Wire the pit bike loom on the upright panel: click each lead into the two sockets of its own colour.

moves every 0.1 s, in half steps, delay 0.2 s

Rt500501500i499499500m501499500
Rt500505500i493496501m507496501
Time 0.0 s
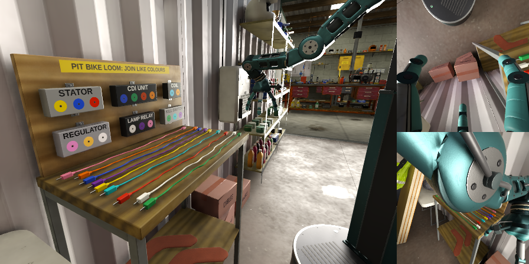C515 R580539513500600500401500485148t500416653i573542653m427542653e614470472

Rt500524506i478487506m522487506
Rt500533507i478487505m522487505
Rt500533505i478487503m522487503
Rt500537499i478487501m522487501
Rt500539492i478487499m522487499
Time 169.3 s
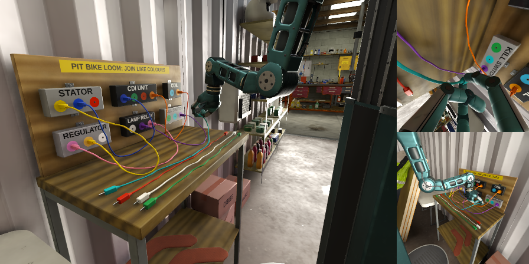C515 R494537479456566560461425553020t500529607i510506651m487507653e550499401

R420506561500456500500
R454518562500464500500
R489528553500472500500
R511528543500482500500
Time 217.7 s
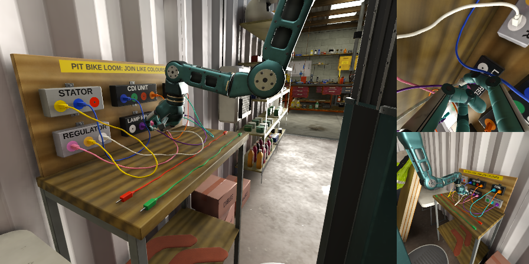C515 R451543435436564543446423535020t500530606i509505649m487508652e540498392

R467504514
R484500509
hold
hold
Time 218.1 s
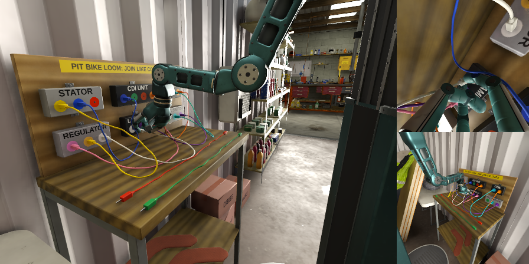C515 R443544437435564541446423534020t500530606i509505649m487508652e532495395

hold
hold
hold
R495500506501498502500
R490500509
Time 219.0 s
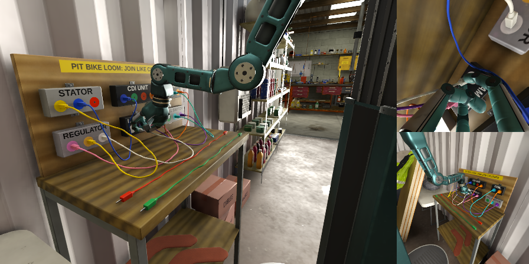C515 R441544438434563541446423534020t500530606i509505649m487508652e531494396

R486498508
R482500509
R479500513
R477502513
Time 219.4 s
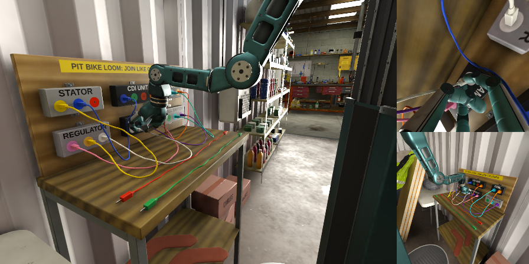C515 R439544440434563541447422533020t500529606i509505649m487508652e528493397

R473500514
R473502516
R475500516
R477500513
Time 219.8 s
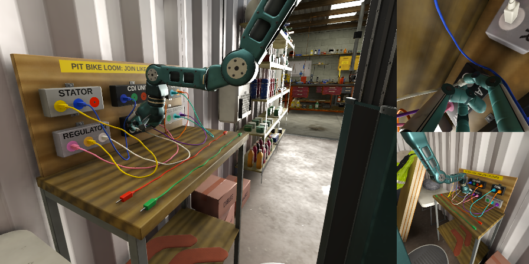C515 R437544440434564540446423534020t500530606i509505648m487508652e526491398

R484500509
R492500507t500500501
R493500506
hold
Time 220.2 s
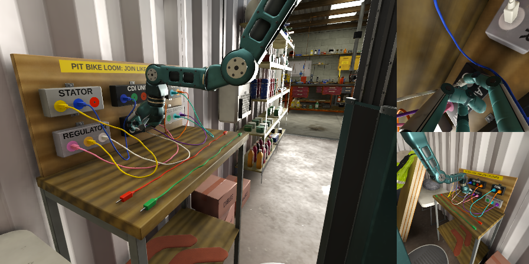C515 R437544440434563540446423534020t500530606i509505648m487508652e526492398

hold
hold
Rt500500498i500500497m500500499
Ri509505499m496502500
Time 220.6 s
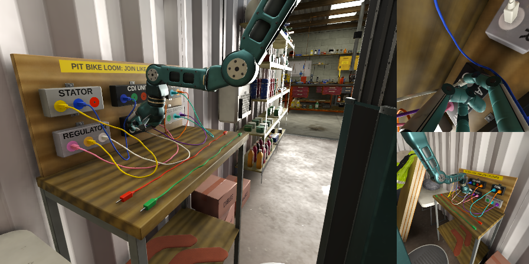C515 R437544440434563540446423534020t500530607i509505649m487508652e526492398

Ri509505499m495503500
Ri509505498
Rt500500501i506504500
Rt500500502i501501501m497502503
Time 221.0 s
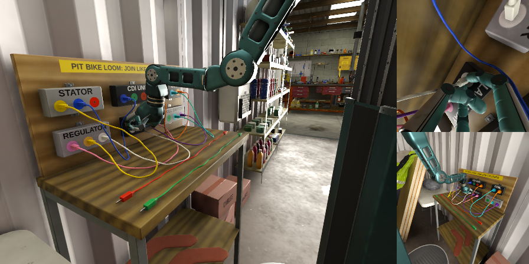C515 R436544441434563541447422534027t500530605i517510647m485509650e526492398

Ri499499502m497501504
R498500501m500500503
Rm500500503
Ri499499500
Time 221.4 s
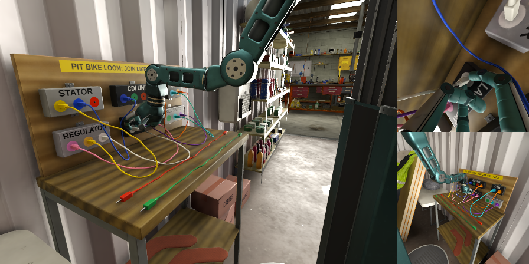C515 R437544441434563541447422534028t500530606i518510648m485508652e526492398

hold
Rm497502501
R498500499m495503500
R510490493m494503499
R531478485m494503498
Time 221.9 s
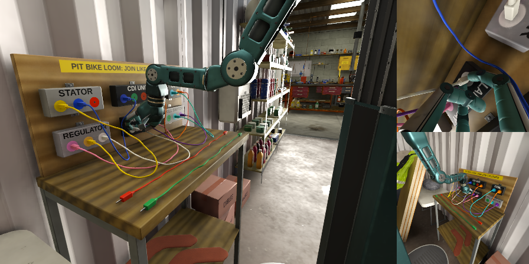C515 R437544441434563541447422534027t500530607i517510648m486508652e526492398

R560478470499504498500i499500502m498501499
R585482456500508500500i499499503m502499500
R605492446500514500500i499499503m503498501
R615500443500522500500i499499502
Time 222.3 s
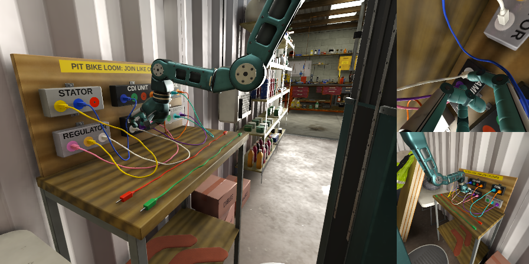C515 R447540435435563542447423535030t500530607i517510650m482511651e537497393

R619506452499530498500i499499502
R623510470499538498500
R618514498499546498500
R613516523499552498500
